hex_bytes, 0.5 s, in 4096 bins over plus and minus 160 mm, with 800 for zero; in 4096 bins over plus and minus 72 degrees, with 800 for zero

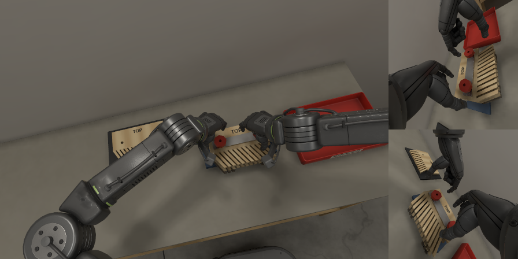R 87 632 269, 0 100 0, -63 0 77, 41, tips 13 2 104, 13 76 105, 5 36 63, -8 34 56, -18 33 50. L -15 651 284, 0 100 0, -64 0 -77, 42, tips 13 -2 105, 13 -76 105, 5 -36 63, -8 -33 56, -18 -33 51. Base. Camera 814, -10 90 43, 99 11 0

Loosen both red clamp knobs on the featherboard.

60D87A98C7F7801661A0780184A8017FF7C78008068017FD8078008038008008008407658E68008008009CB8017B5802801865801800800800800800800800800800800800800
